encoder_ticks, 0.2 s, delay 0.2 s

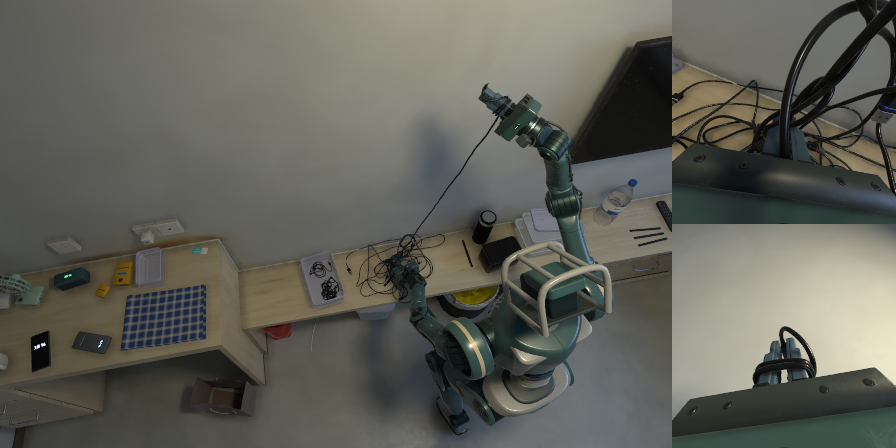R joints 130 -1 -31 49 41 -57 -59, 487 -1 1169, 82 48 32, -18 -30 94, 9. L joints 37 3 -72 28 -61 -31 127, 627 120 83, 91 1 -41, 1 -100 0, 7. Torso joints 320. Base. Camera -151 631 1998, 48 -15 -86, -40 -91 -7
3531,2040,1690,2607,2516,1399,1378,9,2464,2077,1232,2367,1350,1693,3495,7,320,0,0,2048

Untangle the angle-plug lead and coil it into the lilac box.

3539,2048,1697,2601,2527,1393,1365,0,2464,2077,1230,2364,1349,1697,3500,0,320,0,0,2048
